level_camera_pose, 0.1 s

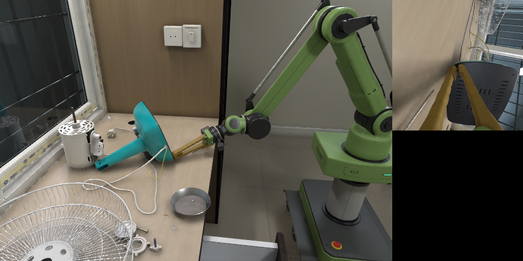R -79 580 910, -87 31 -37, -12 -89 -44, 3. Camera 606, 0 46 89, 100 0 0
R480645478413531463488411456003

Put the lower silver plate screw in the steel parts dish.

R480645478413531463502426432000
